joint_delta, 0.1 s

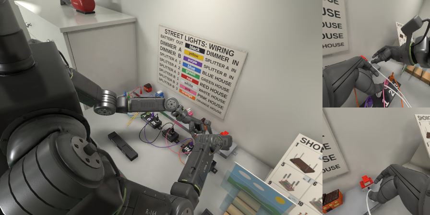R joints 31 13 -38 73 -3 -40 97, 668 -76 97, 45 58 -68, 80 -59 2, 14, tips 13 21 104, 13 58 105, 5 37 62, -8 34 54, -18 33 48. L joints 32 12 -36 69 68 -44 12, 577 -32 101, -18 -73 -65, -97 26 -2, 12, tips 13 -22 104, 13 -57 105, 6 -37 62, -8 -34 56, -18 -33 50. Torso joints 774. Base. Camera 116 -389 701, 44 65 -62, 85 -53 5

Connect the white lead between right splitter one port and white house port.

R448540516693470373521507t500495500i500505500m500500500r500499501l500500501 L400563552717387543666508t500506500i500494500m500500501r500500500l500500500 B500500500
